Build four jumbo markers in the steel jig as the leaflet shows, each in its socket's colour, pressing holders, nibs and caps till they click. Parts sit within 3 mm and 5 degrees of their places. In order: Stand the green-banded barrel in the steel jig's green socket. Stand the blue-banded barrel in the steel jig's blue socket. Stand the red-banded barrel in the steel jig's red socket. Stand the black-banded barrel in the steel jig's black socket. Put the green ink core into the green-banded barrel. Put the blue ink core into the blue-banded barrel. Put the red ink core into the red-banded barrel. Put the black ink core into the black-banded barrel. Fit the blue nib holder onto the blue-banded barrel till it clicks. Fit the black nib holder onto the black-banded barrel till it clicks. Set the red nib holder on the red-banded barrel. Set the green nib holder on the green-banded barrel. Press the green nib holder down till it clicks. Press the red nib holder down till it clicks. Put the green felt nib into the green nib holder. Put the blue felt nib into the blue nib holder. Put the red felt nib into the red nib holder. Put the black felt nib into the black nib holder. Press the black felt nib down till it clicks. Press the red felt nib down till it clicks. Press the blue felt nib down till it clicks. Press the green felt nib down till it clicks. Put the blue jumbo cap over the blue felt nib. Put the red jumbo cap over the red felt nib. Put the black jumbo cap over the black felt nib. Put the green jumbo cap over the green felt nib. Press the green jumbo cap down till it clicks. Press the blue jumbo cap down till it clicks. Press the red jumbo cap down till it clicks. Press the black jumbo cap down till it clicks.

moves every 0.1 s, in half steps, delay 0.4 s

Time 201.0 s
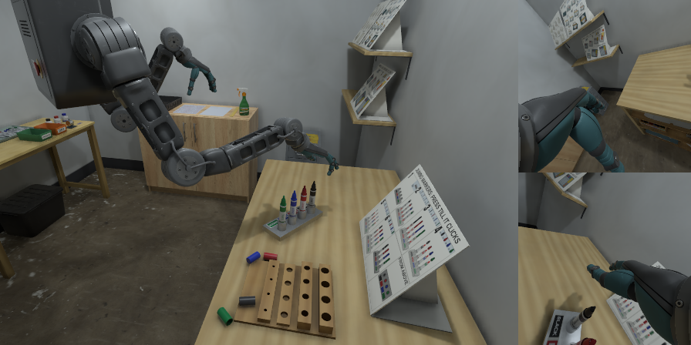C527 R552620492511599504593489536037t571586587i527636605m505640614r485611619e451586427 L443562561501600499425500434096t515512623i521394624m504394625r487393622e369586538

R500498500 L500504500
Rt499501499e504510498 L500510500e500510500
Rt501500499e506516498 L500516500e502518500
Re506522498 L500522500e502524500
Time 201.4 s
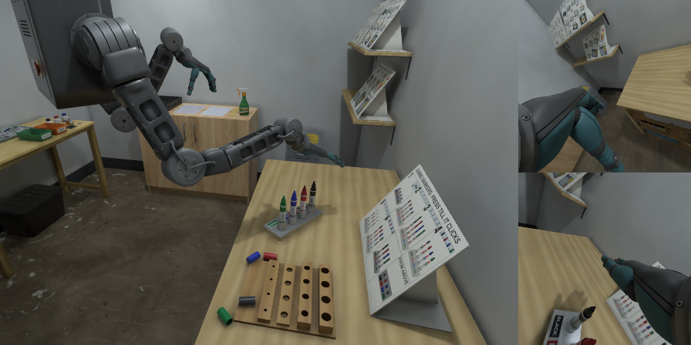C527 R552620492511599504593489536030t558603575i527643597m504653602r482643600e451586427 L443562561501600499425500434096t515512623i521394624m504394625r487393622e369586538

Rt499500500e506524500 L500524500e502526500
R500498502e508528500 L500530500e502532500
Re508532500 L500534500e502536502
Re510534500 L500538500e500538502
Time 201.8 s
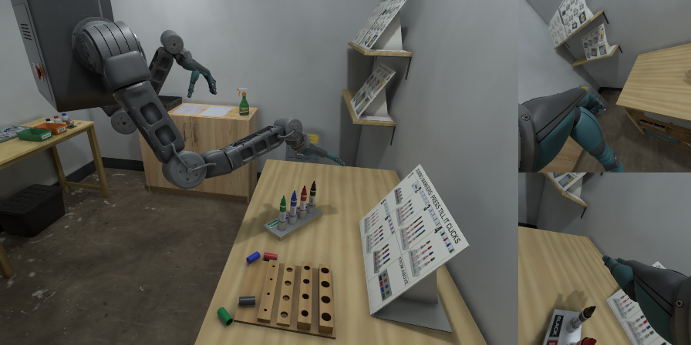C527 R552620492510599504593489536030t556604574i527643597m504653602r483645597e452588427 L443565561501600499425500434096t515512623i521394624m504394625r487393622e369588538

Re510536500 L500540500e500540500
Re512536502 L500542500e500542498
Re512536502 L500544500e498544500
Re514536502 L500546500e498544500
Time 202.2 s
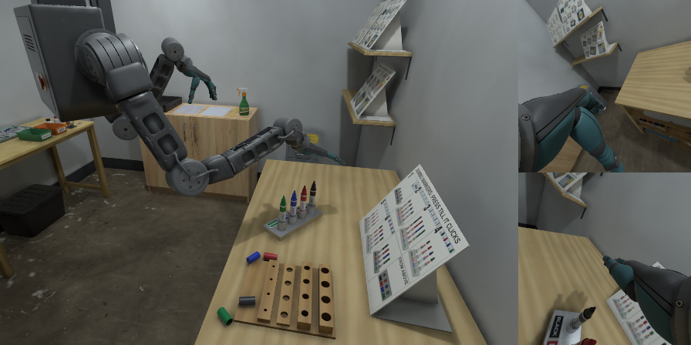C527 R552620492511599504593489536029t555604574i527643597m504653602r483645597e453594427 L443572561501600499425500434096t515512623i521394624m504394625r487393622e369594538

Re514536504 L500546500e498544500
Re514536504 L500544500e500544500
Re514536504 L500542500e500542500
Re514534504 L500540500e502542500
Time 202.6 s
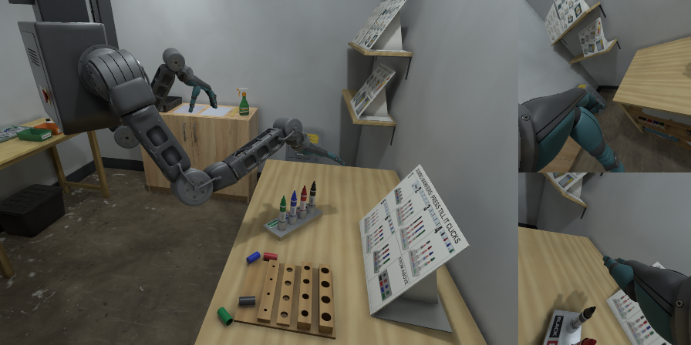C527 R552620492511599504593489536029t555604574i527643597m504653602r483645597e456601427 L443581561501600499425500434096t515512623i521394624m504394625r487393622e369603538

Re516534504 L500536500e504540500
Re514530504 L500534500e504536500
R500500500e512524504 L500530500e502530500
R500502500e508520504 L500526500e500524500
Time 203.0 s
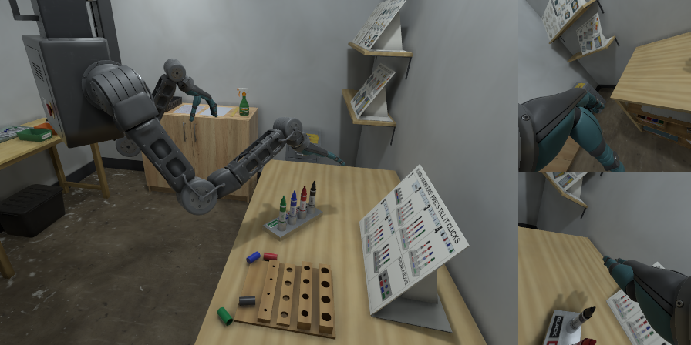C527 R552620492511599504593489536029t555604574i527643597m504653602r483645597e459611429 L443591561501600499425500434096t515512623i521394624m504394625r487393622e369615538

Re508516504 L500520500e500520500
L500516500e500516500
L500510500e498510500
hold
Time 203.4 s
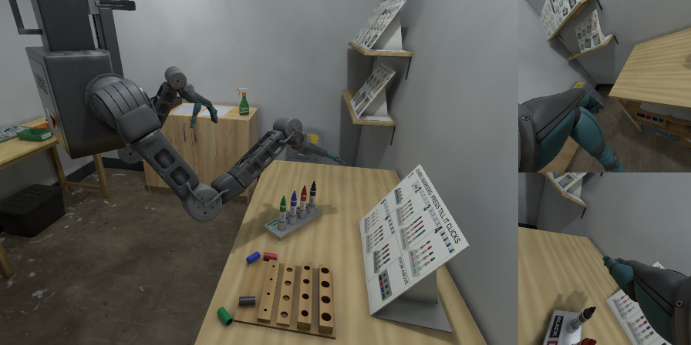C527 R552620492511599504593489536029t555604574i527643597m504653602r483645597e461615429 L443597561501600499425500434096t515512623i521394624m504394625r487393622e369620538

hold
R502504500500502500500
R508510492502522494500
R514520486504546486500
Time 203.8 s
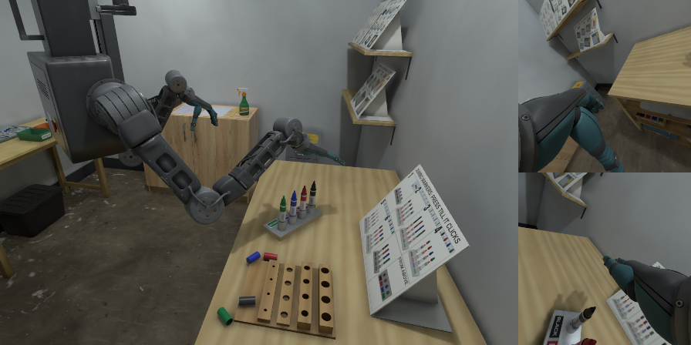C527 R552620492511599504593489536029t555604574i527643597m504653602r483645597e463618430 L443600561501600499425500434096t515512623i521394624m504394625r487393622e369623538

R514532484502560480500
R512540486500566478500
R512544488498568478500
R512544492494568478500
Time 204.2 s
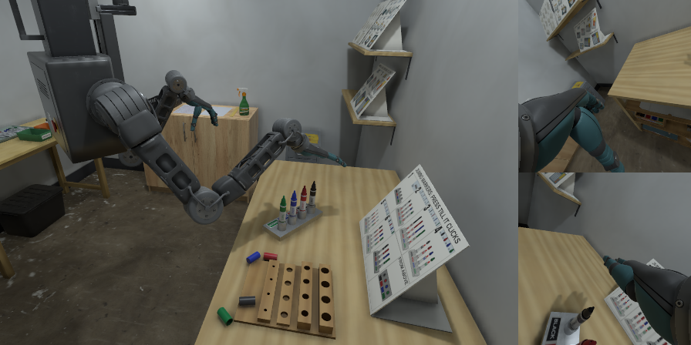C527 R553621491514599503596486526029t555604574i527643597m505653602r483645597e462618430 L443600561501600499425500434096t515512623i521394624m504394625r487393622e369623538

R512544496490568480500e509490548
R514544496490568480500e529476547
R514548494488566482500e541466549
R510550498488558484500e543460555
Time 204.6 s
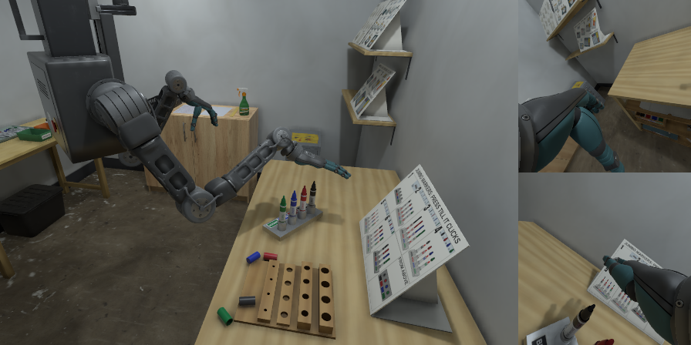C527 R556629487528596494594472480029t555604574i527643597m505653602r483645597e455622438 L443600561501600500425500434096t515512623i521394624m504394625r487393622e369623538

R504542498490538490500
R502528498494516496500
R500516498498504500500
R500506500
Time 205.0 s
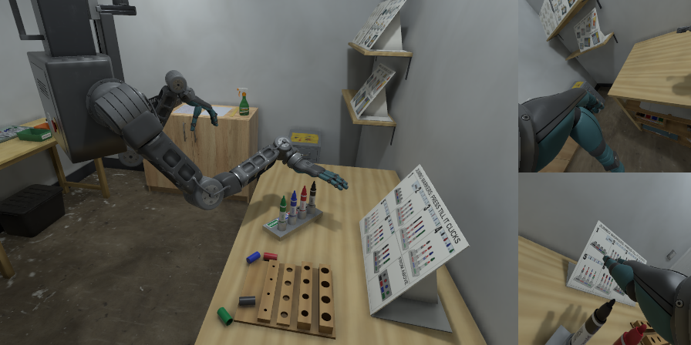C527 R559639486532590472570457443029t555604574i527643597m505653602r483645597e459618448 L443600561501600500425500434096t515512623i521394624m504394625r487393622e369623538

hold
hold
hold
R498508500
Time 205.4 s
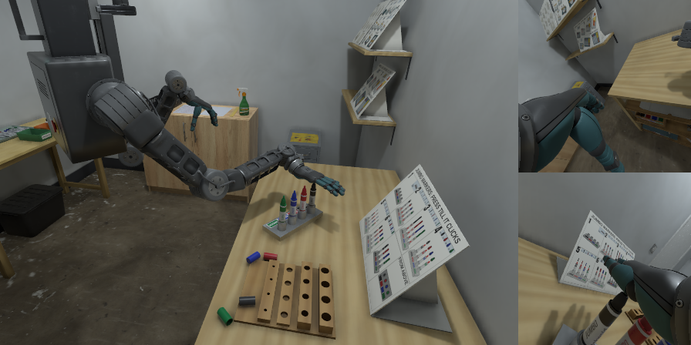C527 R560644485532588465561453436029t555604574i527643597m505653602r483645597e463614454 L443600561501600500425500434096t515512623i521394624m504394625r487393622e369623538

R500516500
R500518500
R500514500
R500512500
R498512498
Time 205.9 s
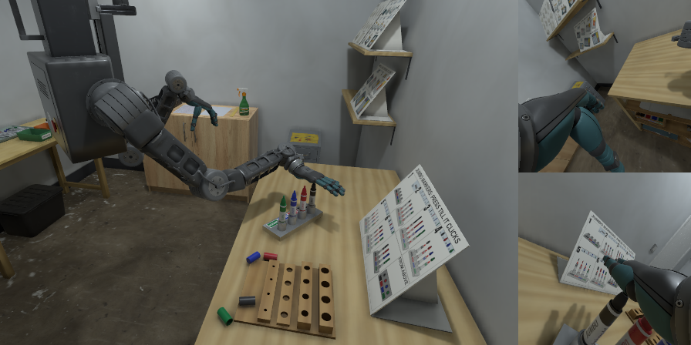C527 R560644485532588465561453436029t555604574i527643597m505653602r483645597e463614454 L443600561501600499425500434096t515512623i521394624m504394625r487393622e369623538

R496514498500500502500
R496518496
R494524496
R490532494498500504500
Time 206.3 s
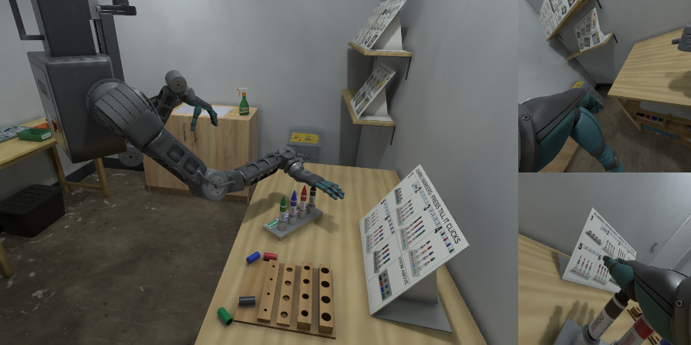C527 R560647485532588465561453436029t555604574i527643597m505653602r483645597e462614454 L443600561501600499425500434096t515512623i521394624m504394625r487393622e369623538

R488536492
R486540492
R486540492496502502500
Rt499501500
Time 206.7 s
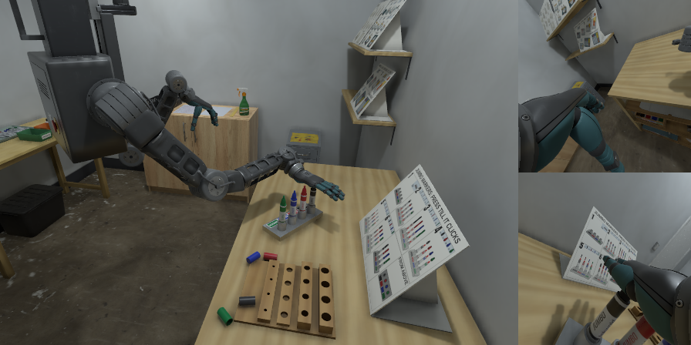C527 R560648485531589466561454436029t555604574i527643597m505653602r483645597e462614454 L443600561501600499425500434096t515512623i521394624m504394625r487393622e369623538

hold
Rt500501500
Rt501500500
Rt499500500
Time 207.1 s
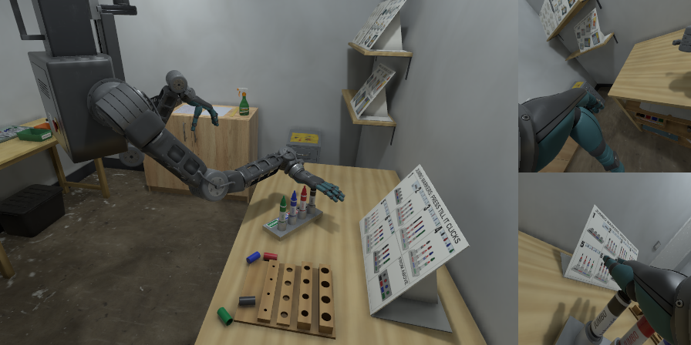C527 R560649485530589467562455435029t555604574i527643597m505653602r483645597e462614455 L444600561501600500425501434096t515512623i521394624m504394625r487393622e369623538

hold
Rt500499500
Rt501500500
R488530492494500500500
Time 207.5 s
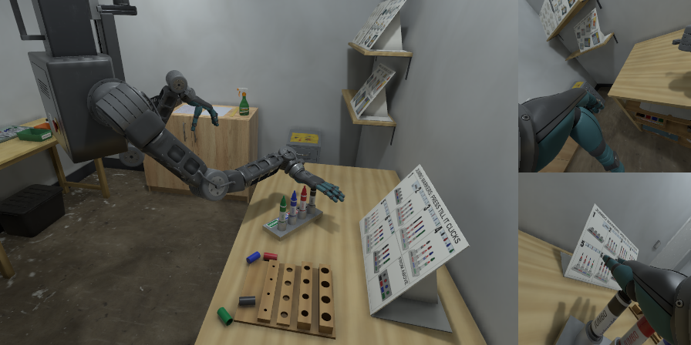C527 R560649485529590467562456435029t556604574i527643597m505653602r483645597e462614455 L443600561501600500425501434096t515512623i521394624m504394625r487393622e369623538

R490518494494500498500
R494508496494500496500
R498496498496500496500t501500500
R498478494496500496500
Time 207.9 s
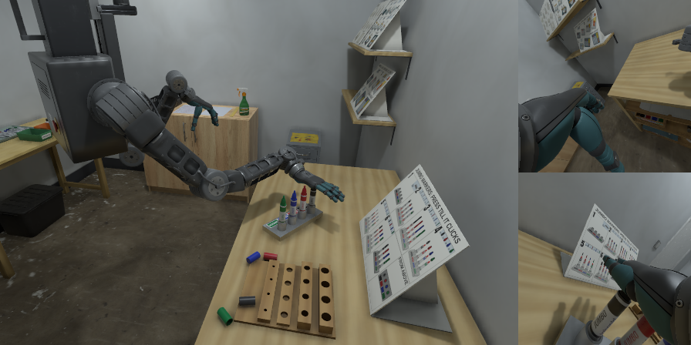C527 R560649485529590467562456435029t556604574i527643597m505653602r483645597e462614455 L443600561501600500425501434096t515512623i521394624m504394625r487393622e369623538

R492456490t499500500
R474452474t497501500
R453466457t496501500
R451496455t499501500
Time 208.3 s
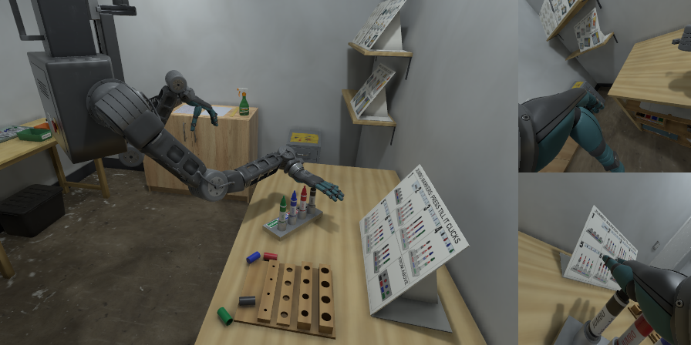C527 R559648485530589466561455435030t557604574i527643597m505653602r483645597e462615455 L443600561501600499425500434096t515512623i521394624m504394625r487393622e369624538

R467524469
R486534486
R496528496
R498522500
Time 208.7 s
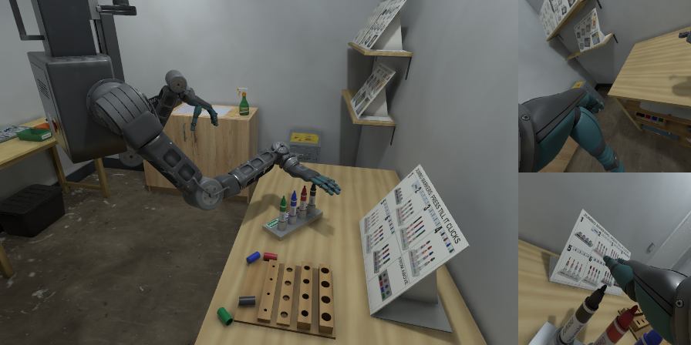C527 R552640478532588466561453436029t554605574i527643597m505653602r483645597e457620445 L443600561501600499425500434096t515512623i521394624m504394625r487393622e369623538

R500516502
R500512502
R500510500
R498512498
